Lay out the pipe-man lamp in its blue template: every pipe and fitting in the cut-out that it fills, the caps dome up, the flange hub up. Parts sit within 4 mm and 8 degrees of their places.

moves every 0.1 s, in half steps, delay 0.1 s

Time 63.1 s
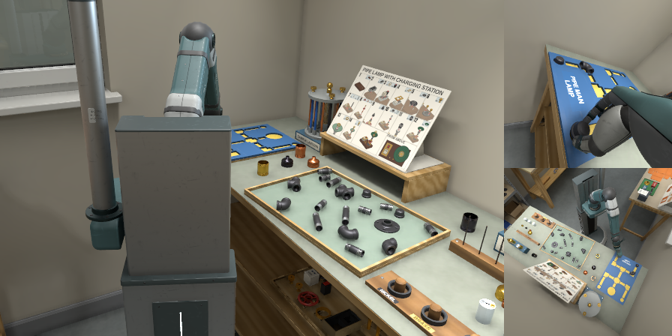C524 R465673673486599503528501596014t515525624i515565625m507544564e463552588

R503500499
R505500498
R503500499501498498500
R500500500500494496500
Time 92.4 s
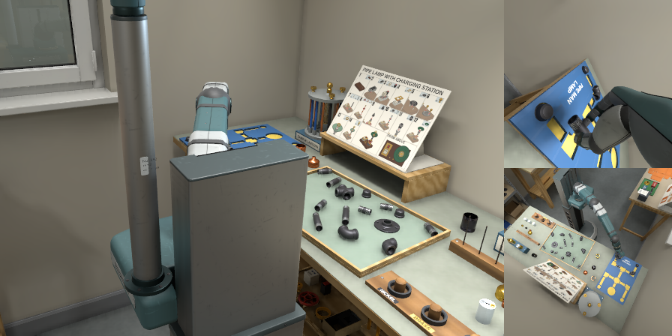C524 R476664679534592518452501588007t515530624i516560625m507545563e477590560

R500544500
R499536498
R500526500
R500514500
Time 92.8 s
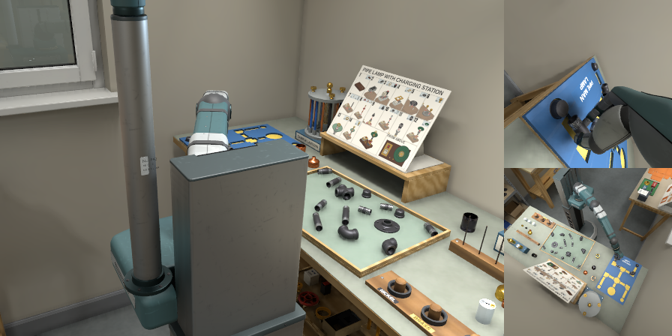C524 R476672679535592519452500588007t515530624i516560625m507545563e477595561

R499504498
R496498498500498500500
R495498497
hold
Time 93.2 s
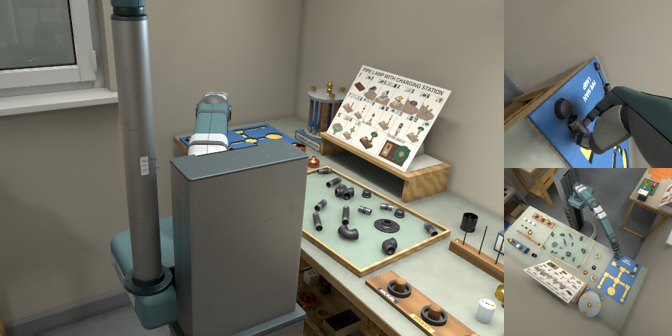C524 R476674679535592519451500587007t515530624i516560625m507545563e477596561

R499500498
R499502498
hold
hold
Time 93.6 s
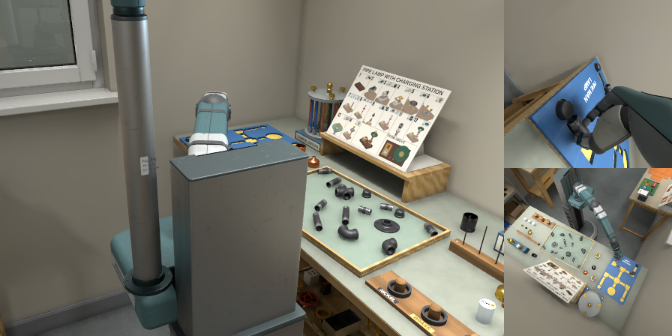C524 R475674678535592519451500587007t515530624i516560625m507545563e476595561

R500500500
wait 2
Rt500507498i501494498
Rt499500500i500499500
Rt500498500i500502500
Rt500496500i500504500
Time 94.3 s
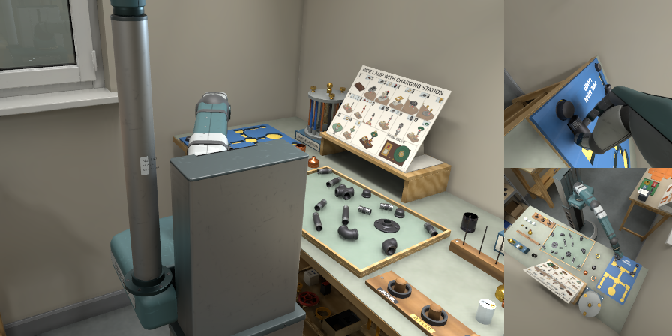C524 R475674678535592519451500587009t515529624i515561626m507545563e476596561

Rt501492500i500510500m500500502
Rt500494500m500501504
Rt500497500i500505500m500499505
Rm500500506
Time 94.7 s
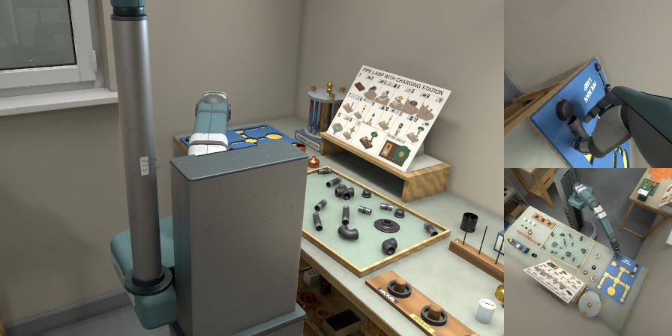C524 R475674678535592519451500587020t515523624i515570626m507545565e476596561

Rm500500505
R500498500m499499505
R500484500m499499504
R500462500
